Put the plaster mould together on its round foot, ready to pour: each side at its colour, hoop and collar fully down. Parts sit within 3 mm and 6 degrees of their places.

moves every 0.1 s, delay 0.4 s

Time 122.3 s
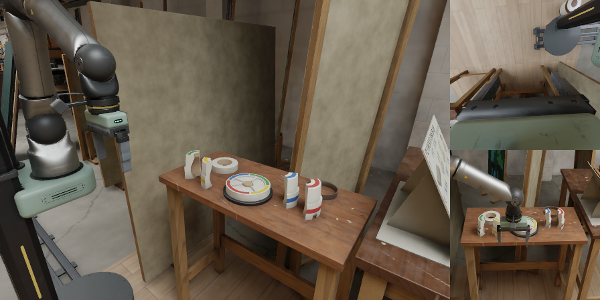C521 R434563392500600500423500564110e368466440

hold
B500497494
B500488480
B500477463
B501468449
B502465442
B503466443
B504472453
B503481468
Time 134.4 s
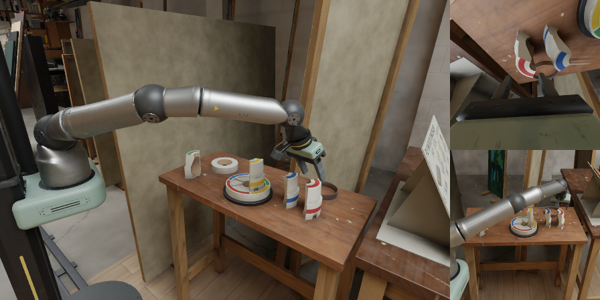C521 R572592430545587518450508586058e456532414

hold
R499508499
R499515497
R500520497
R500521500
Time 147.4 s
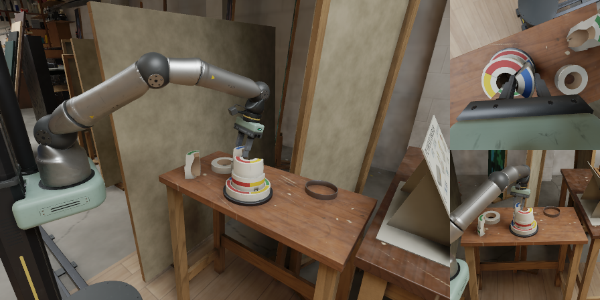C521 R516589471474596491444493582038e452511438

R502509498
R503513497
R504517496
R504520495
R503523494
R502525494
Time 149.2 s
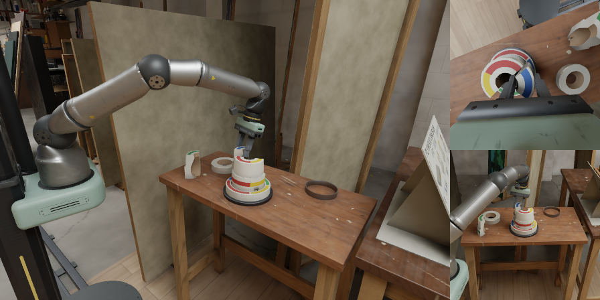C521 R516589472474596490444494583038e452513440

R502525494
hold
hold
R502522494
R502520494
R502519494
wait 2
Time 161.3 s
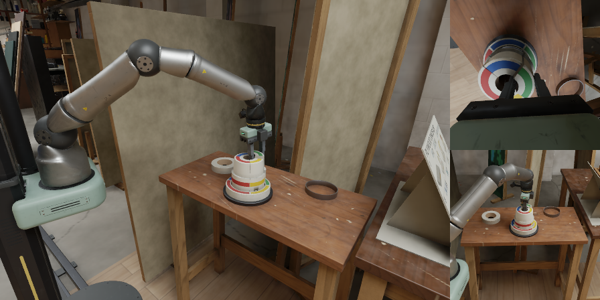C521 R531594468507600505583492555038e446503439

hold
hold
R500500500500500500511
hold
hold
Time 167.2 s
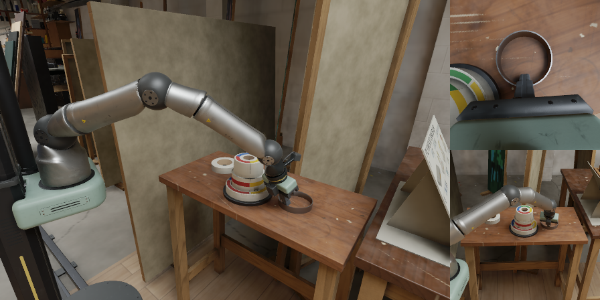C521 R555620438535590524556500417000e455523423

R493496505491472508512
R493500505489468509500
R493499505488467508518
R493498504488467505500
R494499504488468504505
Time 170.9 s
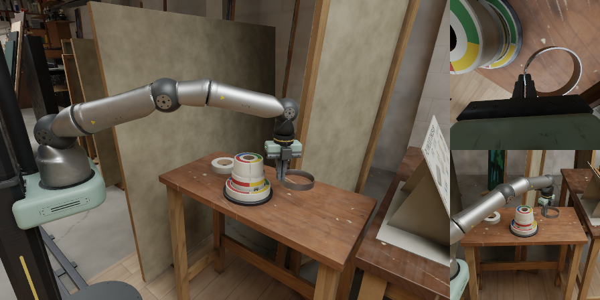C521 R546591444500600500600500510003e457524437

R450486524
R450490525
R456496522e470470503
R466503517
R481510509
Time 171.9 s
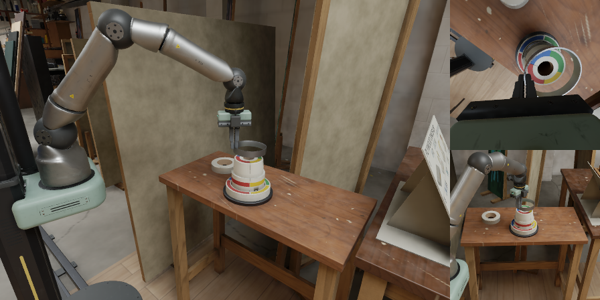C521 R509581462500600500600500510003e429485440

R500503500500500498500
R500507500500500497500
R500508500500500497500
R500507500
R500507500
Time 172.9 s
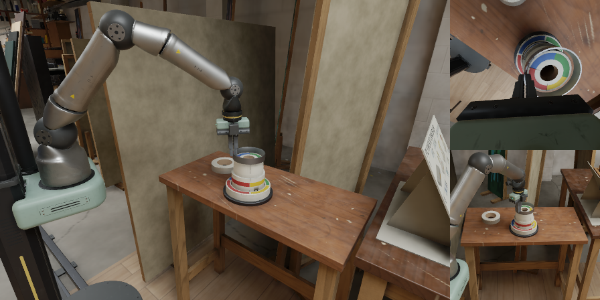C521 R509587462503600500599497510003e430485440

R500499500
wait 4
R500500499
hold
hold
hold
R500500500500500500513
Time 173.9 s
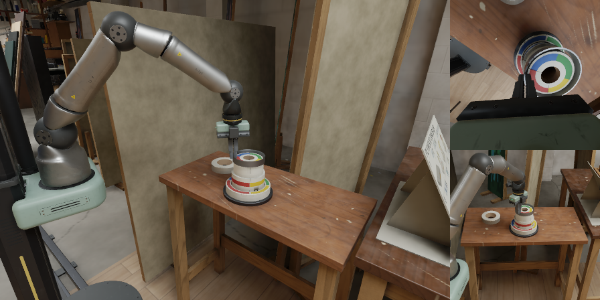C521 R509588462503600500599497510003e431486440

hold
hold
hold
R500494502
R500483506
R500486519500500500509
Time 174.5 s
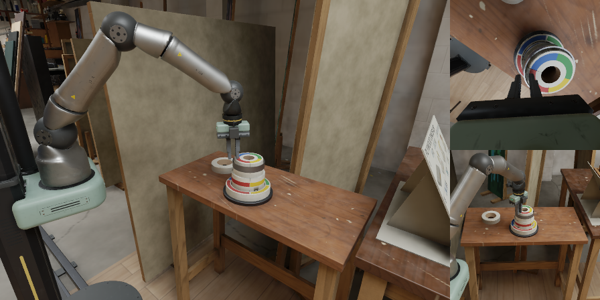C521 R509589462503600500599497510016e431486440

R501502538500500501500
R502515552500500501512e515514521
R501521557500500501500
R501523557500500501510
R502524558
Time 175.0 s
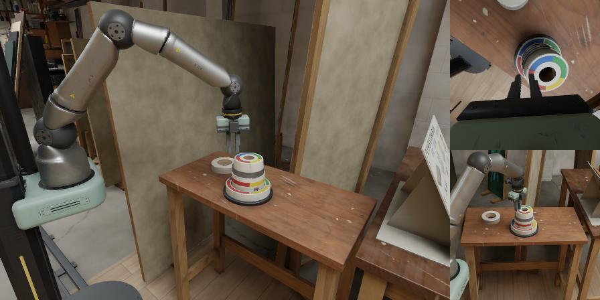C521 R509585471503600500600497509025e431486444

R502523557501500500510
R501523556501500500500
R501526549500500500504
R501532537500500500500e513529522
R501531521
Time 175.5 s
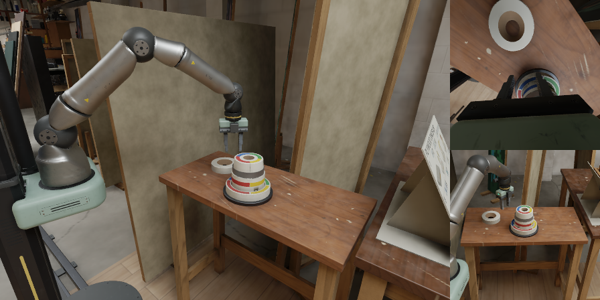C521 R510596500501600500600499510055e440498461

R501525509
R499515503
R499507500
R500501499
hold
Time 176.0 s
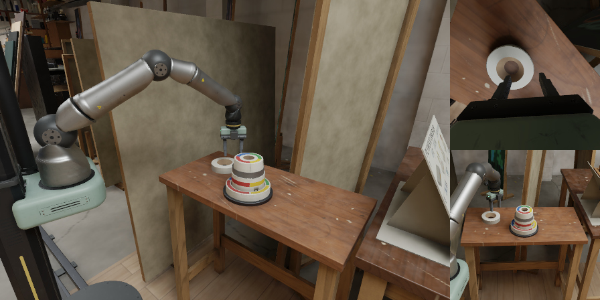C521 R510611520500600500600500509059e446512472

hold
R501510500
R502520500500500501500
R501522500
R500518499
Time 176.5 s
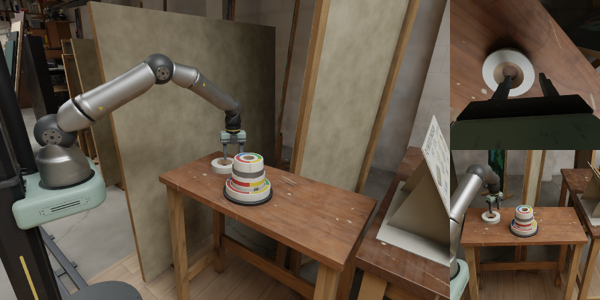C521 R510614520501600500600499509059e446512472

R500510500
hold
hold
R500500500500500500460
R500500500500500500460
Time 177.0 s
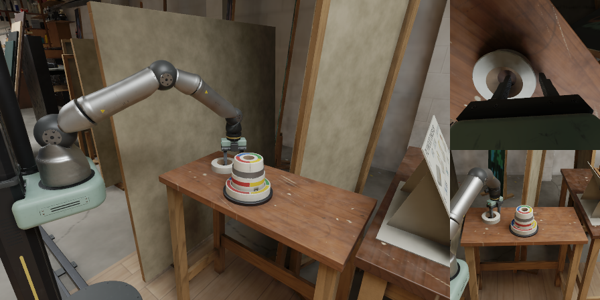C521 R510624520500600500600500509059e449518474

R500500500500500500460
R500500499500500500490
R500500500500500500490
R500500500500500500490
hold
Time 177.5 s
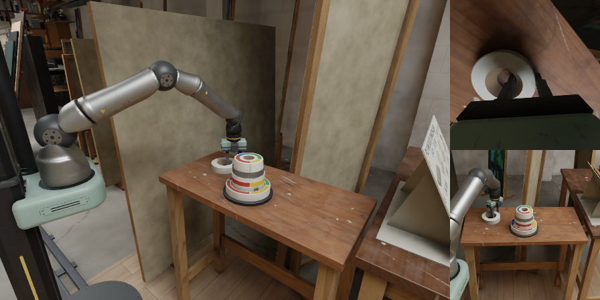C521 R510624520500600500600500509043e448518474

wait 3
R500487500
R500472500
R500455500
R501444498500499500500e488474490
R503438492500497500500e489474486
R507440483500495500500e490477483
R512451470500492501500
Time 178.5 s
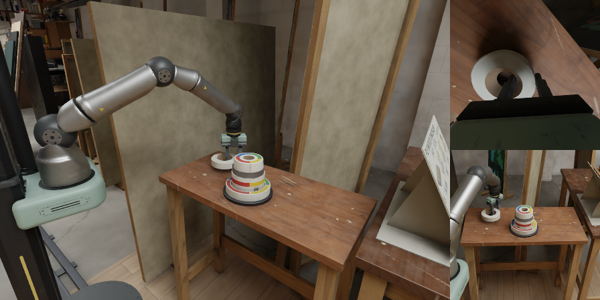C521 R510613520500600500600500509042e446512473

R517462457500488501500
R522475448500485501500
R523486444500483501500
R524491442500483500500
R523492443499484500500e509505470
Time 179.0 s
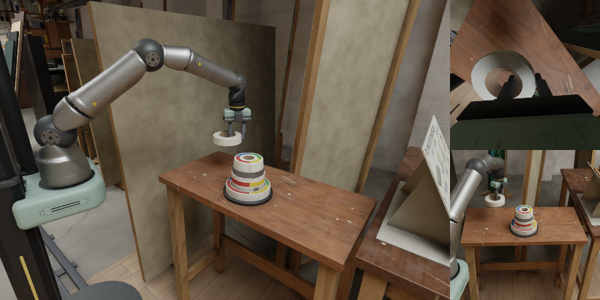C521 R517582504500600500597500526042e441500462

R520496449499485500500
R517502457500488501500
R510509474500493500500
R504515489500497500500
R501510498
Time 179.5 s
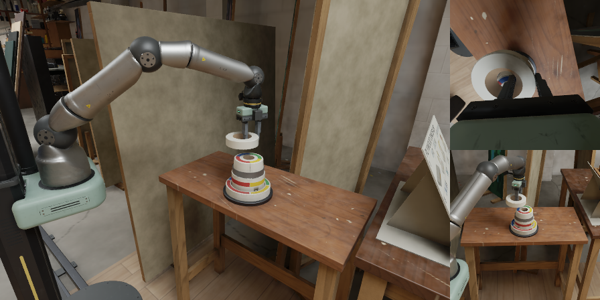C521 R529579474500600500584500554043e445501446

R500503500
hold
hold
R499503500499500501500
R498507500
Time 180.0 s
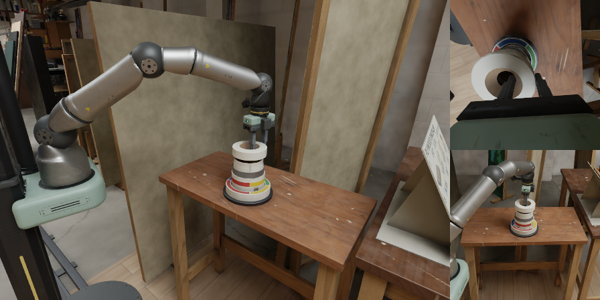C521 R531583469500600500582500558043e447504442

R499508500
R500507500
R500507500
R499506500
hold
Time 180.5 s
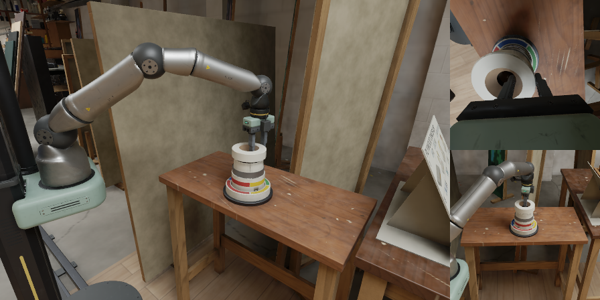C521 R531586469499600500582501558043e448505443

R500500500
hold
R500499500
R500500500500500500512
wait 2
R500500500
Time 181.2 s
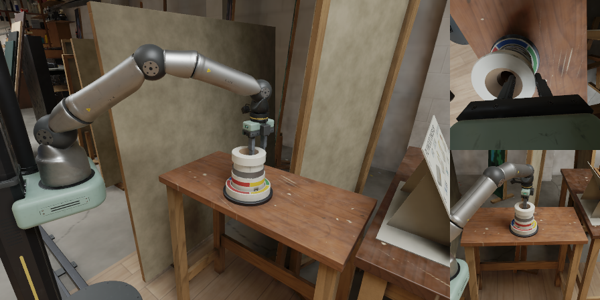C521 R531589469499600500582501558042e448506443

R500498500
R499490500
R498481500
R492470499
R484463498
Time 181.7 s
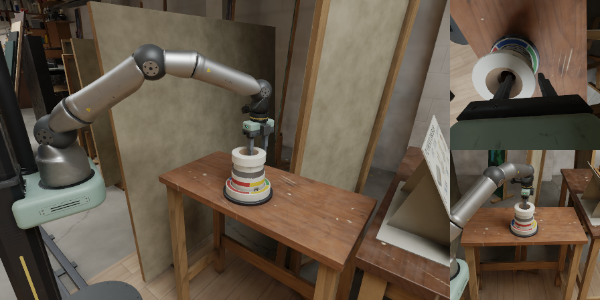C521 R531588469499600500582501558054e448506443

R474462495
R467467494e469466489
R468473494500500500500
R472478496
R480484498
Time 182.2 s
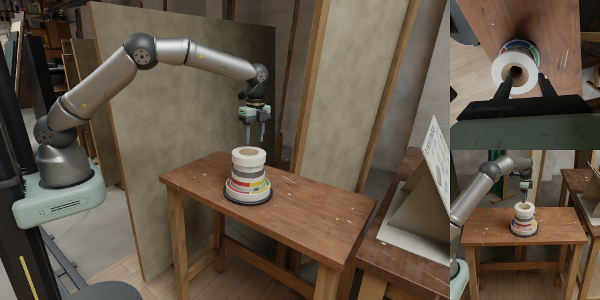C521 R522570468499600500582501558054e440495441

R486489498
R493495498
hold
hold
hold
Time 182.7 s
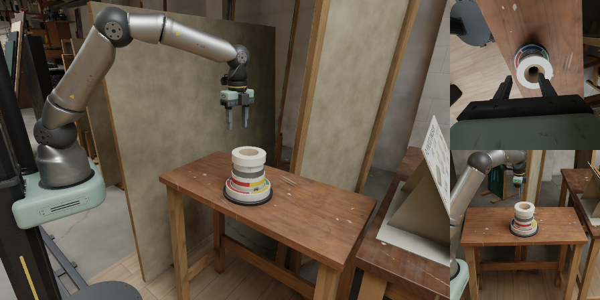C521 R511561466500600500582500558054e427482438

hold
hold
hold
hold
hold
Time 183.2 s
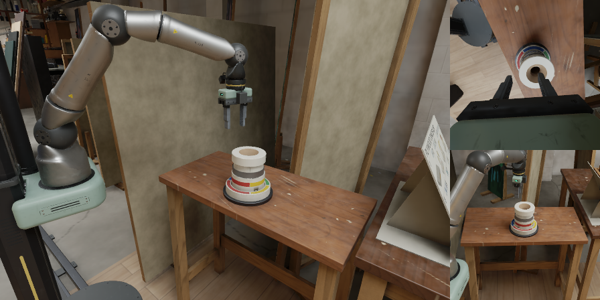C521 R510561466499600500582501558054e427482438

hold
hold
hold
hold
hold
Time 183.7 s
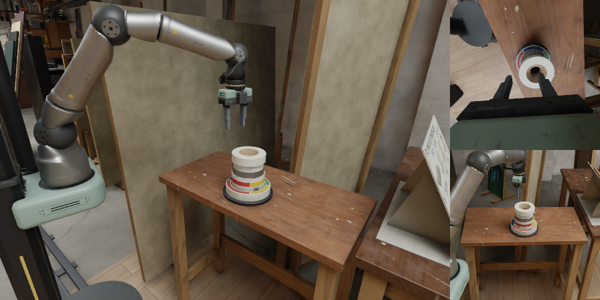C521 R510561466499600500582501558054e427482438

done
